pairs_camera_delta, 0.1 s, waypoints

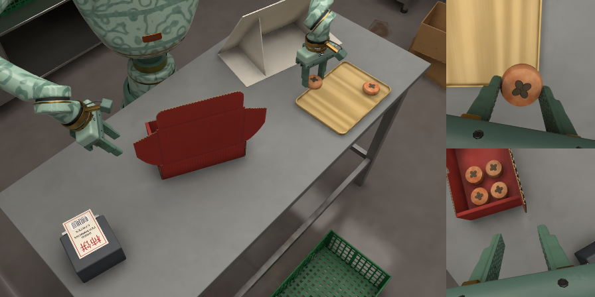R -271 -14 1133, 47 43 77, 26 77 -59, 45. L 279 -216 1395, 6 67 74, -85 43 -31, 51. Base. Camera 1113, 0 -59 -81

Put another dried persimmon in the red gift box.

R: position x=+0 y=+0 z=+0 rotation rx=+0.0 ry=+0.2 rz=+0.7 | L: position x=-100 y=+53 z=-63 rotation rx=-1.1 ry=+2.7 rz=+3.0 grip=-4 | base forward=+0 left=+0 turn_left=+0.0
